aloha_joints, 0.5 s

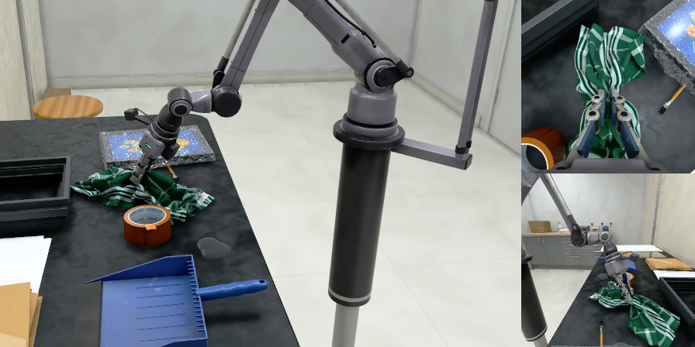R joints 44 48 156 -20 67 -138, 333 -431 780, 6 -49 -87, -99 -13 1, 6. Camera 1316 509 1431, -77 -47 -43, -54 84 4
[0.776, 0.838, 2.727, -0.347, 1.175, -2.406, 0.06]

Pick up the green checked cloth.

[0.735, 0.518, 2.383, -0.401, 1.221, -2.258, 0.04]
